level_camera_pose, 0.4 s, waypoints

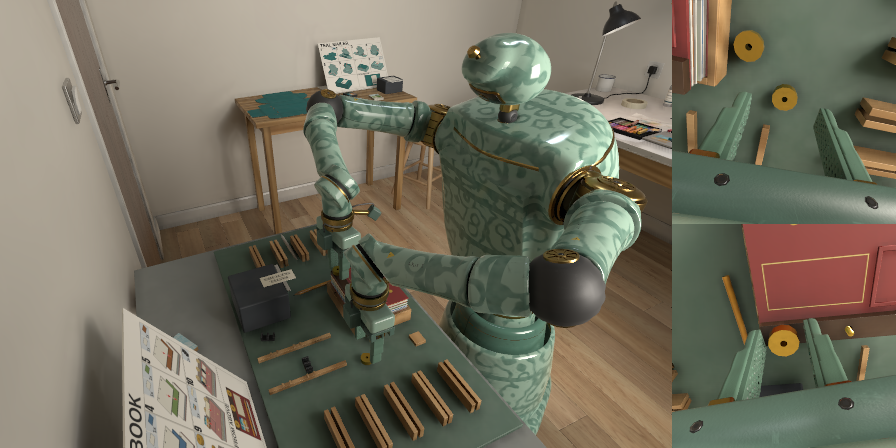R -7 603 744, 0 100 -1, 53 0 -85, 34. L 47 641 555, 0 100 1, 40 1 -92, 55. Base. Camera 699, -1 54 84, 100 2 0
R498651436500600499553500415034 L512660389500600501540501408055 B500500500

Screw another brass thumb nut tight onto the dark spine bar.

R498651436500600500600500495034
